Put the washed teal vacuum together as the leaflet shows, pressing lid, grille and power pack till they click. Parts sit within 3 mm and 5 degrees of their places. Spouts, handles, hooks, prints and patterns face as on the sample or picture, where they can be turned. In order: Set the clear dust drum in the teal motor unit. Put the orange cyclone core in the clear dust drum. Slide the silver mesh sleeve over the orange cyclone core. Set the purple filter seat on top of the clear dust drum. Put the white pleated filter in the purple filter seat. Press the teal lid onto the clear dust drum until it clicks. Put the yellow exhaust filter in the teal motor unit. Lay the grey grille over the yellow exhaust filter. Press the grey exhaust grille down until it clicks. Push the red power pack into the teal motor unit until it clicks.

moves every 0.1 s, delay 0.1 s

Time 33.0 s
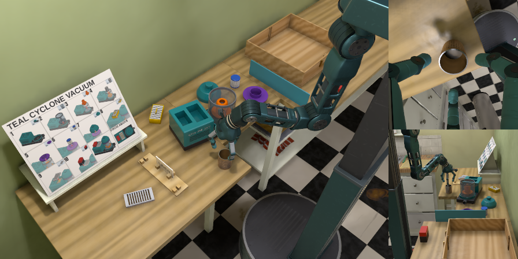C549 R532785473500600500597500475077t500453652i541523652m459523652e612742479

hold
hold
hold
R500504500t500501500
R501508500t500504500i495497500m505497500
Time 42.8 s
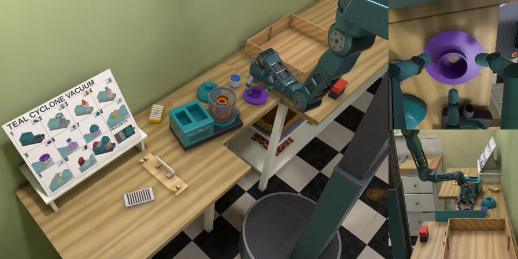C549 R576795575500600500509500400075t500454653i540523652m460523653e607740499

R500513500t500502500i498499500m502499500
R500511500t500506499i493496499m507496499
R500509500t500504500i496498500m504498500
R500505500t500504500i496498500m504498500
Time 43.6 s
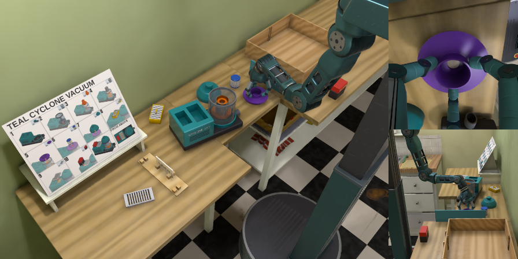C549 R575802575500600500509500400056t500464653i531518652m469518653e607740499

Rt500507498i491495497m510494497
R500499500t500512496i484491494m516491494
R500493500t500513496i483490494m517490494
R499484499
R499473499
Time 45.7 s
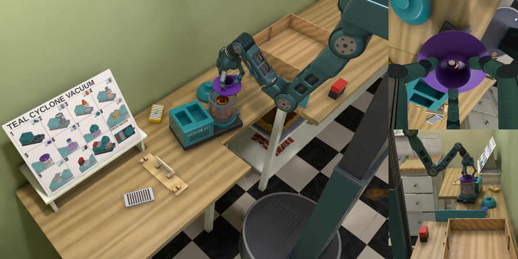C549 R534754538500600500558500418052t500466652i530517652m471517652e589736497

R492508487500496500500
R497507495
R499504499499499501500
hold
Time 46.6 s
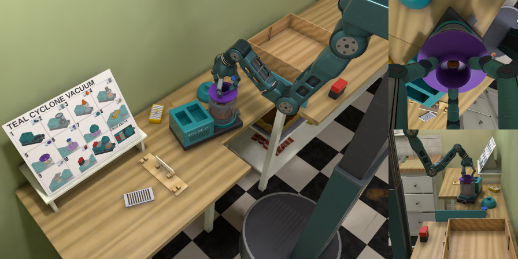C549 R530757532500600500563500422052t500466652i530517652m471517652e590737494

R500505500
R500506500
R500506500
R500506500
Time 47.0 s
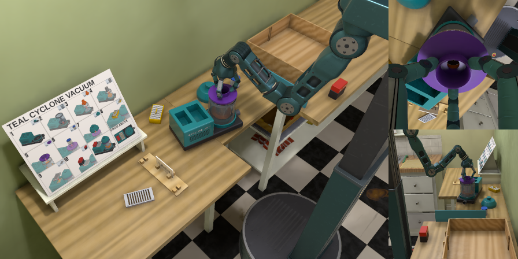C549 R530760533500600500563500422052t500466652i530517652m471517652e591737493

R500507500
R501506500
R501504500
R500502500
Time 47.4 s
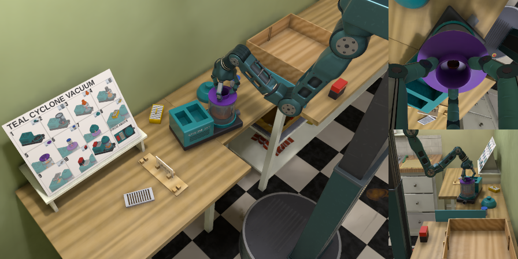C549 R530762532500600500563500422052t500466652i530517652m471517652e592738492

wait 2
Rt500506498i492495497m508495497
R500500500t500499500i499500500m501500500
Ri501500500m499500500
Rt500499500i501501500m499501500
Rt500498500i502501500m498501500
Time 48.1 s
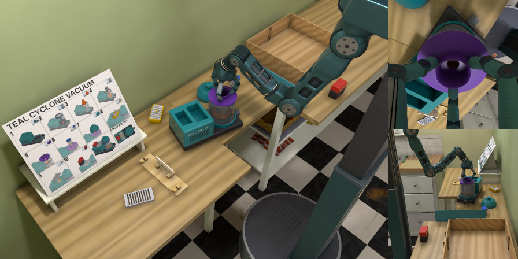C549 R530763532500600500563500422056t500464652i532518652m469518652e592738492

Rt500497500i502501500m498501500
Rt500493500i505503500m494503500
R500499500t500495500
Ri504502500
Rt500499500
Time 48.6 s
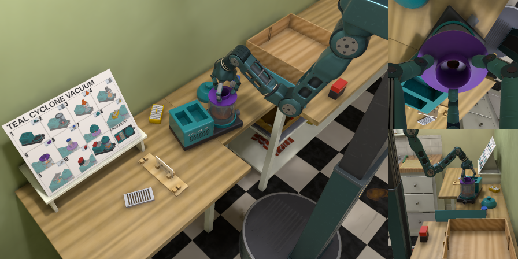C549 R530763532500600500563500422067t500457652i536521652m464521652e592738492

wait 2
R500492500
R500484501
R500478504
R500475509500502500500
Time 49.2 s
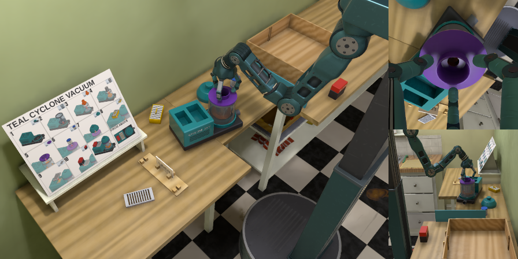C549 R530759533499600500563500422069t500457652i537521652m463521652e591737493

R501478521500504500500t500504499i495497499m505497499
R502485534500507499500t500501500i499499500m501499500
R504493544500509499500t500505499i494497499m506496499
R507499551500510500500t500499501i501501501m499501501
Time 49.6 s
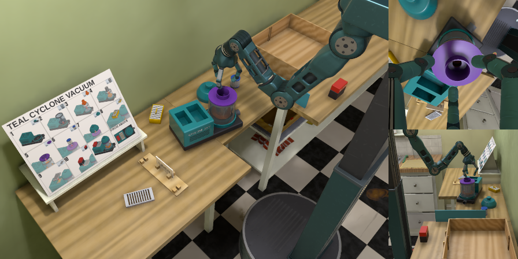C549 R531750541500600500558500419064t500459652i535520652m465520652e585734500

R511504552500510500500
R514506551501510500500
R516509549501509500500
R518513548501509500500
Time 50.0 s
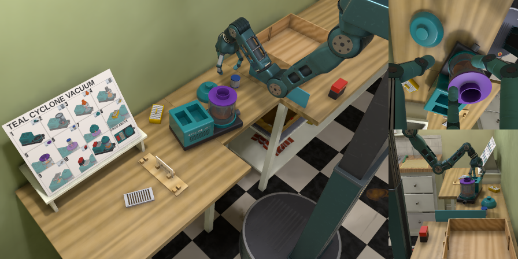C549 R535751563500600499545499411065t500458653i535520653m465520653e583730510

R520518546501509500500
R521522543501508500500
R521529538501507500500
R520534534501506500500
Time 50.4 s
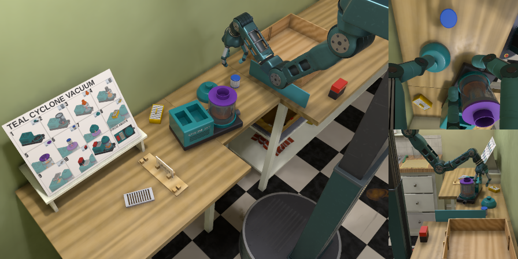C549 R543759584500600499533499406066t500458653i536521653m465520653e586726519

R517540527501505500500
R514545521501503501500
R509545514501502500500
R505540508501501500500
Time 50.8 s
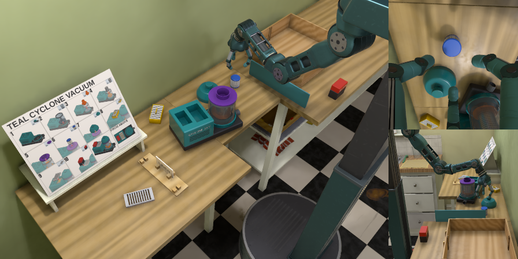C549 R551776596500600499526499404066t500458653i536521653m464520653e590725524

R502531503
R501521500
R500510499
R500503499
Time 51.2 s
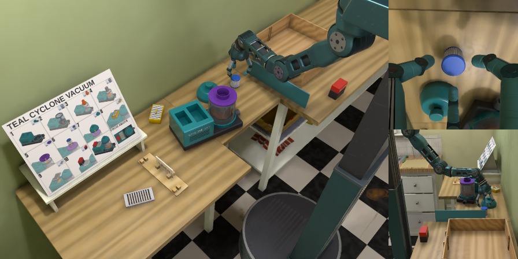C549 R553789599500600500525499403066t500458653i536521653m464521653e590724525

hold
hold
R498505498t500503500i497498500m503498500
R496510496t500503499i497498499m504498499
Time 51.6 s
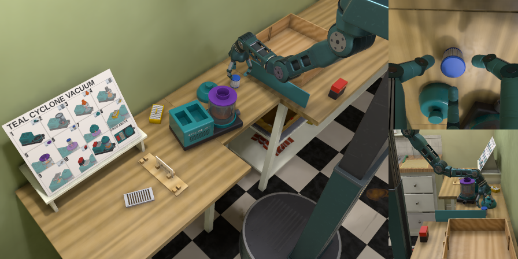C549 R553790598500600500525500403066t500458653i536521653m464521653e590725525

R497512497t500508498i490494497m510494497
R499512499t500504500i496498500m504498500
R500511500t500503501i497498501m503498501
R500509500t500503501i498499501m502499501
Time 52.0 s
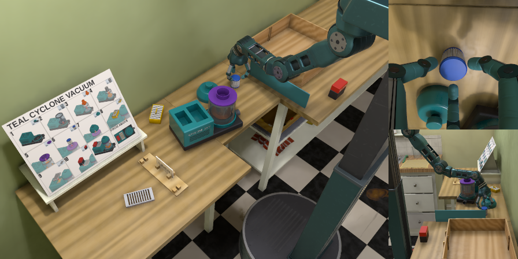C549 R552795597500600500525500403051t500465651i529517651m472516651e589724525

R500505500t500504500i497498500m504498500
R500502500t500505500i496498500m504497500
R500501500t500505500i496498500m504498500
Rt500502499i497498499m503498499
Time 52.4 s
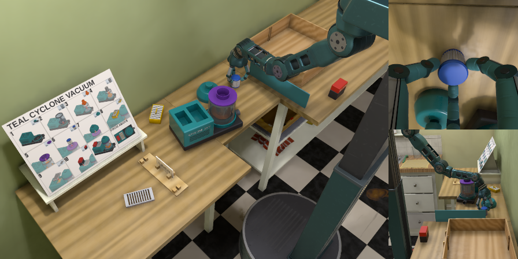C549 R552798597500600500526500403045t500468653i527515652m474515653e589724525

Rt500508497i490494496m511494496
Rt500514494i482490492m519489491
R499499500t500517494i480489491m521488490
R499493500t500516494
R500484500
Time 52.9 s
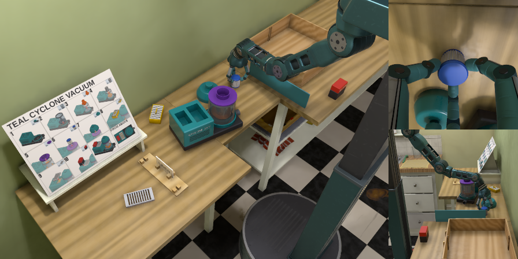C549 R552798597500600500525500403042t500470652i525515652m475514652e589724525

R500473498
R499464497
R496456495
R494451491500499500500
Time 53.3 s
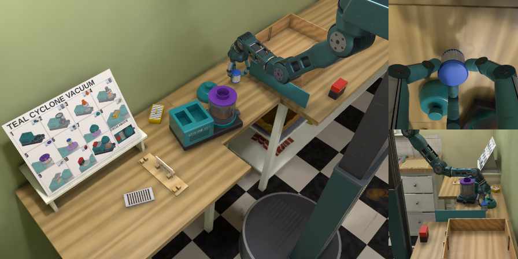C549 R551787597500600500525500403042t500470652i525514652m475514652e590726523

R491451487500498500500
R489453482499497500500
R485455477499496500500
R483459472499495499500
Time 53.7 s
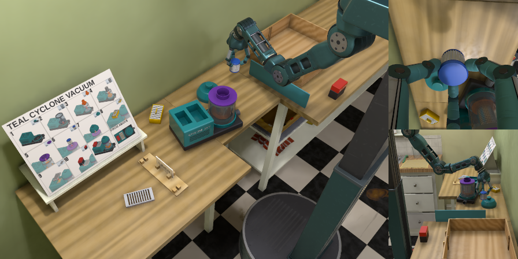C549 R548766591499600501528501404042t500470652i525514652m475514652e588726521

R482465466500494499500
R481470462500493500500
R481476458499492500500
R482480455499492500500
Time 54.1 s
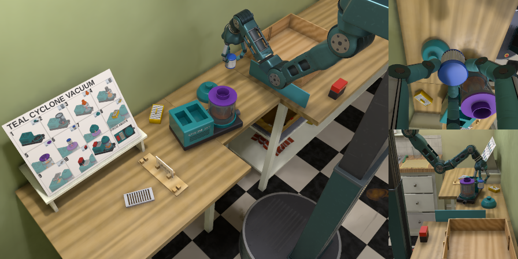C549 R540750577500600501536501407042t500470652i525514652m475514652e584727517

R484486453499491500500
R486490451499490499500
R488494450499490499500
R491497450499490500500
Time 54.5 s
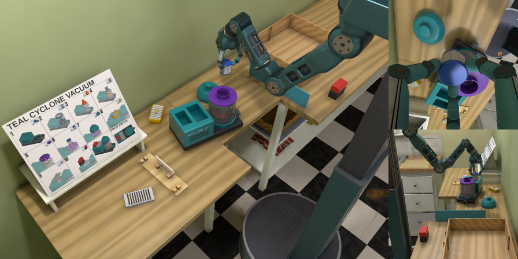C549 R533743557500600501549501413042t500470652i525514652m475514652e581729509

R494501454499491500500
R497505461500492500500
R499508473500494500500
R500510485499497500500
